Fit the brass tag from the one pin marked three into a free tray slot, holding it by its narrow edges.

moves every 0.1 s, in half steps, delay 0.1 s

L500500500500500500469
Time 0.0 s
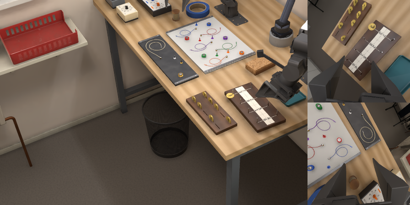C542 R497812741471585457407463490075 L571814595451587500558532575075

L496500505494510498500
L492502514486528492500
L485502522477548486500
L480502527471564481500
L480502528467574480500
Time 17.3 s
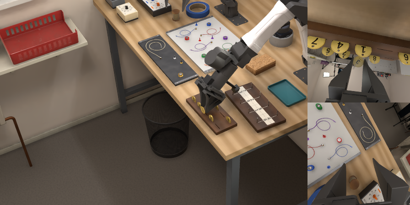C542 R497812741471585457407463490075 L520832595435569467543498410029

L506516500
L509514504
L512516507
L515520506
L518522508
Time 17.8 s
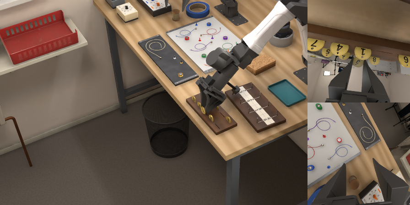C542 R497812741471585457407463490075 L520831595433567466543498410029

L522524509
L526526511
L528528511
L531530513505500489500
L533530514
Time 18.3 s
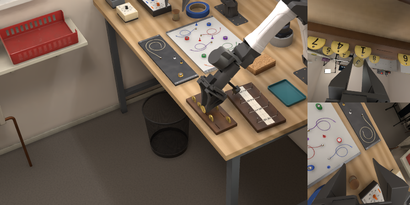C542 R497812741471585457407463490075 L520830596432565466543499410029

L535532514
L533530514
L529530514
hold
hold
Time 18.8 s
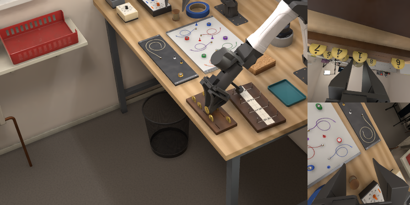C542 R497812741471585457407463490075 L523833596433567466544498410029

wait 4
L510512508
L505510509
L501508507
L498508504
L496508500
L495508502
L495508502
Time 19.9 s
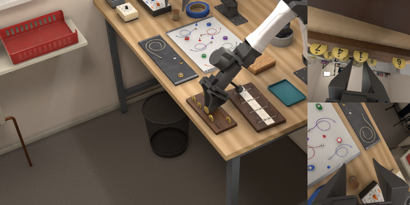C542 R497812741471585457407463490075 L523833596435568467543498410029

L496508500
L495508502
hold
hold
L497506501
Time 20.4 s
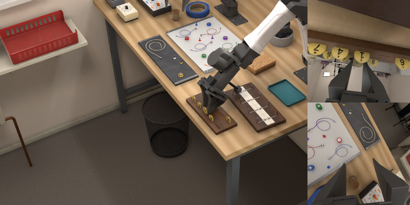C542 R497812741471585457407463490075 L522833596435568467543498410029

hold
hold
hold
L502508501
L504514502
L504516502
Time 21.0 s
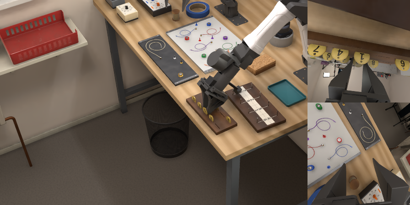C542 R497812741471585457407463490075 L522834596435569467543498410029

hold
hold
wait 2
L506514502501500498510
L506514502501500498506
hold
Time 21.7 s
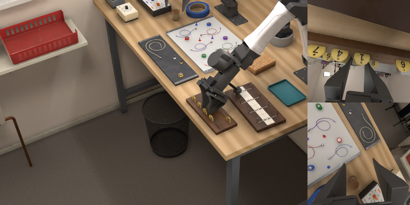C542 R497812741471585457407463490075 L522834596434568467543498410035

L506514500502500496500
L504506502
L503492499501500498500
L501478498
L501460503
L504444502
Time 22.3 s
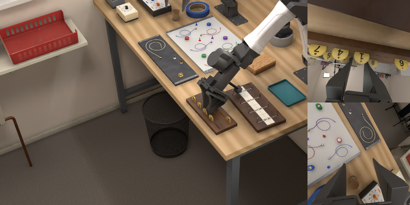C542 R497812741471585457407463490075 L522831597436570467543498410035

L509438504
L513442505
L516450509
L514462508
L508474506
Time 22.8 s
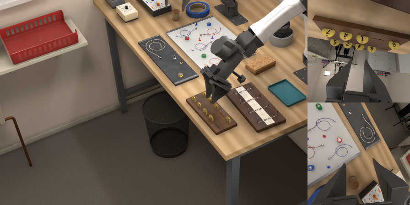C542 R497812741471585457407463490075 L526820598435569467543498410035

L503484503
hold
hold
hold
hold
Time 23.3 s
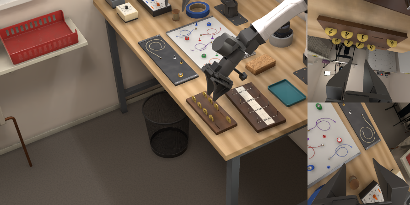C542 R497812741471585457407463490075 L526819598435569468543498410035

hold
hold
hold
hold
hold
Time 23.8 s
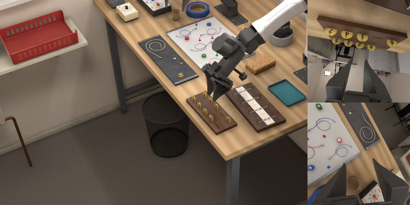C542 R497812741471585457407463490075 L526819598435569468543498410035

done
